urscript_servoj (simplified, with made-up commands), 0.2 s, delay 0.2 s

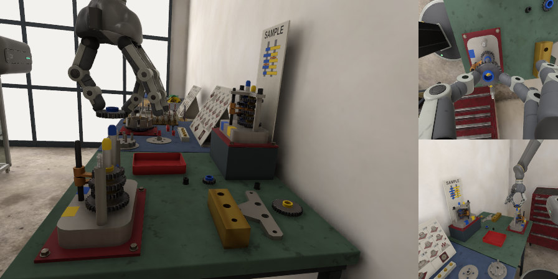R joints 28 11 -5 137 -7 37 -22, 364 -189 238, 1 0 -100, 93 -37 1, 35, tips 0 -27 175, 30 95 176, 0 31 178, -30 95 176. Torso joints 886. Base. Camera 356 -711 300, 37 89 -25, 93 -37 8
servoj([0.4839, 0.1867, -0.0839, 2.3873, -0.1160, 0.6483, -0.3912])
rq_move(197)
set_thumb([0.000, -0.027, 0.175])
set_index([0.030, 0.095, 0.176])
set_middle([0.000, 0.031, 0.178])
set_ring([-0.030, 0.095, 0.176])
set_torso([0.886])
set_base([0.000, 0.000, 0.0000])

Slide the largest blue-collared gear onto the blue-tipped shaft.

servoj([0.4852, 0.2013, -0.0896, 2.3852, -0.1188, 0.6313, -0.3852])
rq_move(222)
set_thumb([0.000, -0.015, 0.171])
set_middle([0.000, 0.009, 0.170])
